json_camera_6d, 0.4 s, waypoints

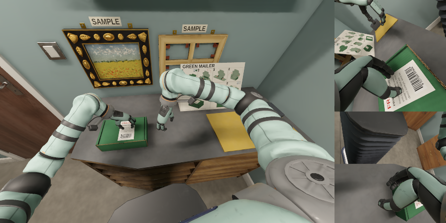R 4 56 500, 21 45 87, -65 73 -22, 35, tips 12 16 104, 18 63 105, 3 63 105. L -202 78 564, -2 66 75, -96 21 -21, 32, tips 12 -18 104, 17 -62 105, 4 -62 105. Base. Head -18 44. Camera 568, 2 -67 -74
{"right": {"position": [0.004, 0.056, 0.500], "rotation": [0.732, 0.516, -0.445, -0.648, 0.729, -0.220], "gripper": 0.035, "thumb": [0.012, 0.016, 0.104], "index": [0.018, 0.063, 0.105], "middle": [0.003, 0.063, 0.105]}, "left": {"position": [-0.202, 0.078, 0.564], "rotation": [0.291, 0.719, -0.632, -0.957, 0.206, -0.206], "gripper": 0.032, "thumb": [0.012, -0.018, 0.104], "index": [0.017, -0.062, 0.105], "middle": [0.004, -0.062, 0.105]}, "base": [0.000, 0.000, 0.000], "head": [-0.313, 0.763]}

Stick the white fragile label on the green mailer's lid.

{"right": {"position": [0.004, 0.056, 0.501], "rotation": [0.732, 0.516, -0.444, -0.648, 0.729, -0.221], "gripper": 0.035, "thumb": [0.012, 0.016, 0.104], "index": [0.018, 0.063, 0.105], "middle": [0.003, 0.064, 0.105]}, "left": {"position": [-0.201, 0.098, 0.569], "rotation": [0.290, 0.714, -0.637, -0.957, 0.205, -0.205], "gripper": 0.035, "thumb": [0.013, -0.015, 0.104], "index": [0.017, -0.064, 0.105], "middle": [0.004, -0.063, 0.105]}, "base": [0.000, 0.000, 0.000], "head": [-0.308, 0.764]}
